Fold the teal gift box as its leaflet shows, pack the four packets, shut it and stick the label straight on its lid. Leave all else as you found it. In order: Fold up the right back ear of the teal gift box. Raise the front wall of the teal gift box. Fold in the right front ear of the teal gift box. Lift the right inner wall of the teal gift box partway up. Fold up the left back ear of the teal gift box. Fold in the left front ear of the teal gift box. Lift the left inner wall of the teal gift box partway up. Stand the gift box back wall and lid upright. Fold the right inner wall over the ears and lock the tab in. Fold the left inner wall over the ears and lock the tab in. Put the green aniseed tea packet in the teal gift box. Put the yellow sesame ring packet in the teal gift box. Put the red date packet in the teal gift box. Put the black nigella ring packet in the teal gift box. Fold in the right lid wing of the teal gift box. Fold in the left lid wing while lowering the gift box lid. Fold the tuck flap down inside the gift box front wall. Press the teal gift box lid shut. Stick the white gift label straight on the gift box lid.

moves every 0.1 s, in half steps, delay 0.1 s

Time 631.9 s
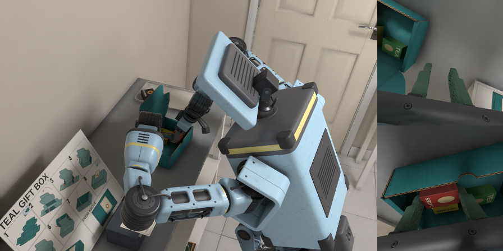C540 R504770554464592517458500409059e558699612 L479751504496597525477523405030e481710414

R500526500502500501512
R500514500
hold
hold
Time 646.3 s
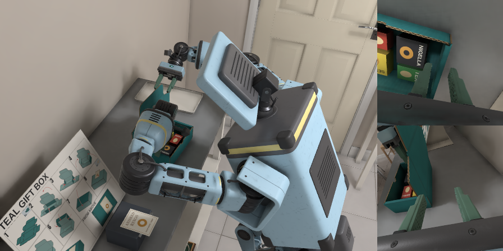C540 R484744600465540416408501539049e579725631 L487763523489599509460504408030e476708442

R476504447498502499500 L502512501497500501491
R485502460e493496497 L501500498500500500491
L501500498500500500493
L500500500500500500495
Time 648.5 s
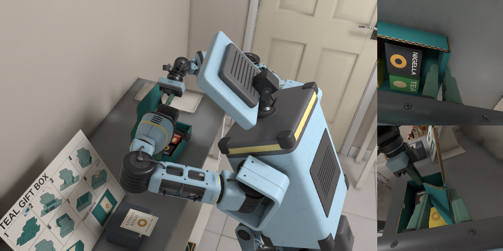C540 R484744569464537414408504540032e580725632 L487768523487599505461499408009e476709445

R500500500500502500491
hold
R499500502500500500493
hold
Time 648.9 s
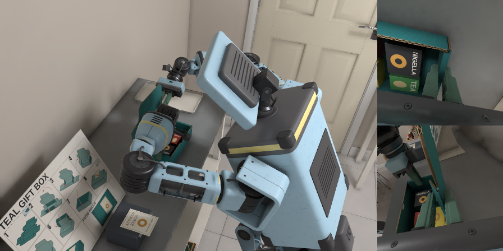C540 R484743569464537415409504541015e580725632 L487768523487599505460500408009e476709445

R500500500500500500497
hold
R498500499500502500497
hold
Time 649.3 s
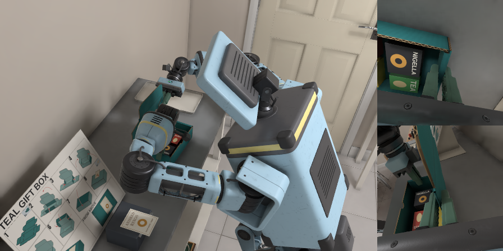C540 R484743570464537414408504540007e580725632 L487768523487599505459500409009e476709445

hold
L500500500500498500521
hold
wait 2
L500482500505500498500
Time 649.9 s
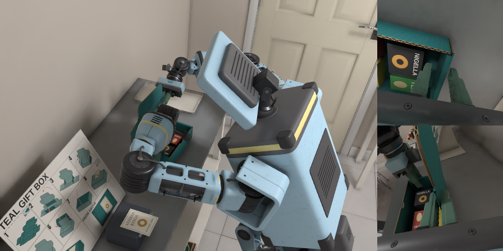C540 R484743569464537415408504540006e580725632 L487768523487599505460500408030e476709445

L501452498514500493500
L491432496522500495491
L470426497524498500500
R500500500 L454420499527496504500e509482447
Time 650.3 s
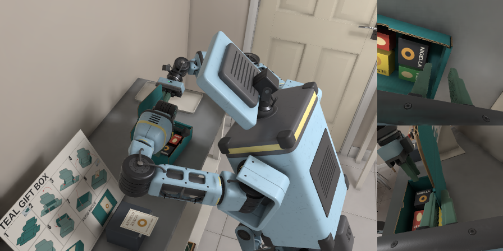C540 R484743569464537415409504541006e580725632 L487759523490598515460510409030e476707439

L443412500530496507500e512480446
L441414499530496507500e512486450
L445424501526496505500
L442442511522496504491
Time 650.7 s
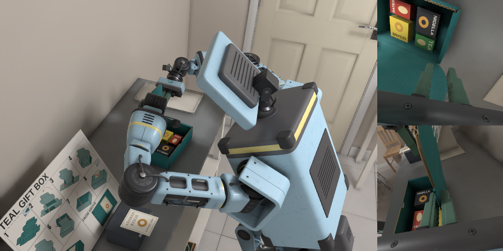C540 R484743569464537415409504541006e580726632 L476740522485593535462527412021e478704427

L436464524517498501500
L440484525512498499495
L455500521508498497500
L470520513505500498497
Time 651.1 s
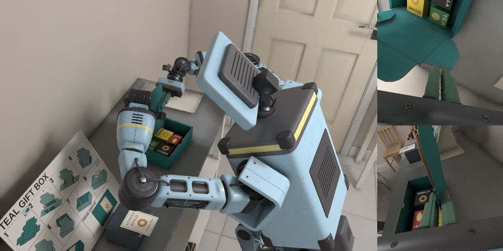C540 R484743569464537415409504541006e580726632 L462731526484587547463539416003e478705426

L481544509504500500500
L492550503504500500500e498520490
L506536496505500498500
L524518487509500495500
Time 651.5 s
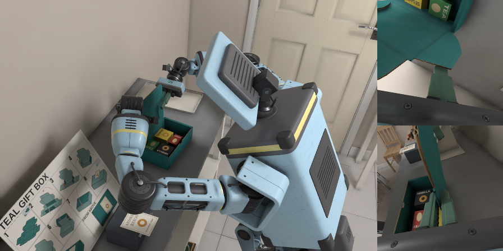C540 R484743569464537415409504541006e580726632 L458738528485585550463542417000e477710426

L541508477514500493500
L550502477517500492500
L551502486520500489500
L547502504526500488500
